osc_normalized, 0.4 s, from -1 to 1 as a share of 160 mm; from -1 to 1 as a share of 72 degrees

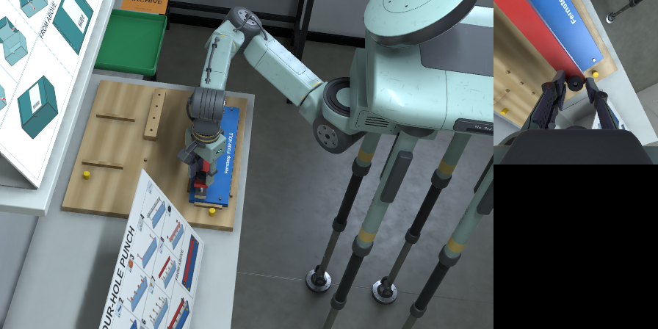R 554 156 947, 0 0 -100, -81 59 0, 36. Base. Camera 483 1234 2311, -2 -64 -77, -99 -9 10

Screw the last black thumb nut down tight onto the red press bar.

[0.000, 0.000, 0.000, 0.000, -0.001, 0.114, 0.66, 0.000, 0.000, 0.000]
